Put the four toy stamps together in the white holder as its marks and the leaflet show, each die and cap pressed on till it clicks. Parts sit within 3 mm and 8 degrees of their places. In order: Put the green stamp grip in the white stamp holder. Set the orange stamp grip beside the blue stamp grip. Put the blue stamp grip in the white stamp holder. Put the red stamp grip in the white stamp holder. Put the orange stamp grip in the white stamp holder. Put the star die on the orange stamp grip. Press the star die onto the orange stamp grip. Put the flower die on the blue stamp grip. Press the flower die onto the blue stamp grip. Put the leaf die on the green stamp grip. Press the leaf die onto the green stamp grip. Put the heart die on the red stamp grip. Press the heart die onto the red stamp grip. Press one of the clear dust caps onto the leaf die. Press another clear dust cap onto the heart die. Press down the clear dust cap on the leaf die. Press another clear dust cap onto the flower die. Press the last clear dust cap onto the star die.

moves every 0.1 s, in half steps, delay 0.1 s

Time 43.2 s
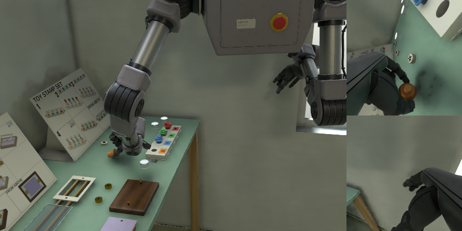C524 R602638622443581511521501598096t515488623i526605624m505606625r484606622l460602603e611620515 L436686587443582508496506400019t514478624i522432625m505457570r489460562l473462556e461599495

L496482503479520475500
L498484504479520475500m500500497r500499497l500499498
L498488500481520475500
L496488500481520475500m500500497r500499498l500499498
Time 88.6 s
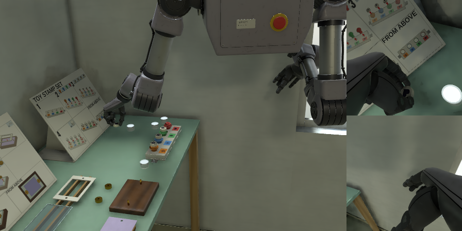C524 R602638622443581511521501598096t515488623i526605624m505606625r484606622l460602603e612620515 L430678643500600500592500460020t515473624i522438626m505437625r489460563l473462556e473619555

L570490501500566498500r500500497l500500498
L570498501500566498500r500500497l500500498
L564500500500566498500
L564502500500568498500r500499497l500499498
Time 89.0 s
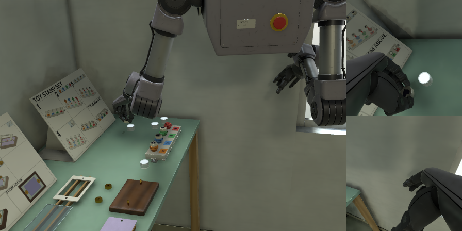C524 R602638622443581511521501598096t515488623i526605624m505606625r484606622l460602603e611620515 L444676643500600499564500423020t515473624i522438626m505437625r489460559l473462554e473620545

L563502500500566498500
L563502500500566498500
L563500500500566498500r500499499l500499499
L562500502500566498500
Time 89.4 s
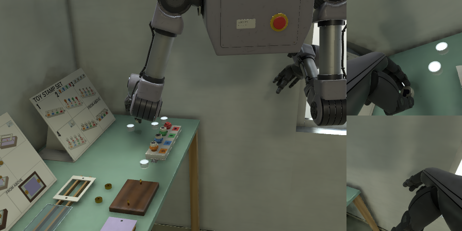C524 R602638622443581511521501598096t515488623i526605624m505606625r484606622l460602603e611620515 L457676643499600499522499402020t515473624i522438626m505437625r488459556l473461552e473620539

L566500502500568498500
L568500501500568498500
L568502501500564498500
L570502501500562498500
